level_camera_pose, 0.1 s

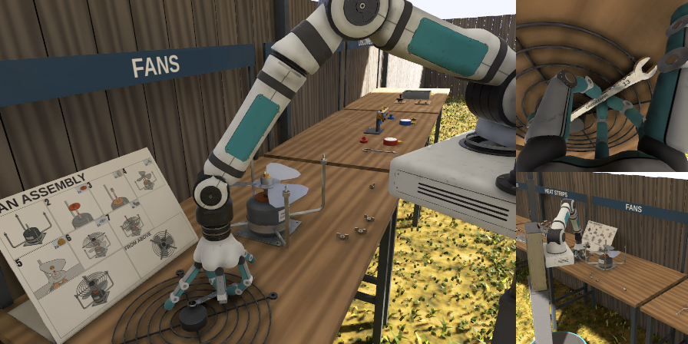R -105 514 627, 0 100 0, 66 0 -75, 16, tips 0 -15 132, 112 -37 129, 10 13 132, -9 13 132, -112 -37 130. Base. Camera 526, -2 35 94, 100 6 0
R474629407500600500566500425016t500500500i500500500m500500500r500500500l500500500 B500500500

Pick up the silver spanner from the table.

R474629407500600500566500425007t500505500m497496500r503496500
